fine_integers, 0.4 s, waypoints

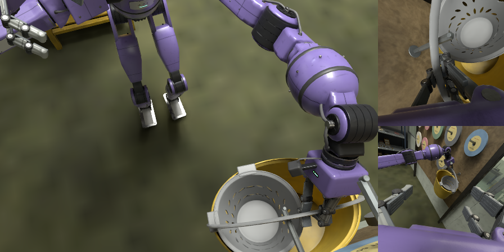R 397 -197 1379, 62 72 -32, 78 -61 13, 128. L 914 200 1174, 58 -23 -78, -80 5 -60, 2. Camera 874 -89 1872, -35 12 -93, 31 95 0
39726,-19711,137910,-19873,-10887,-15191,12791,91410,19991,117360,-17989,20330,-8393,162

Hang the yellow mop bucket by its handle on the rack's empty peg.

39671,-19699,137939,-19858,-10887,-15173,12800,91141,20062,116243,-18088,20275,-8414,0
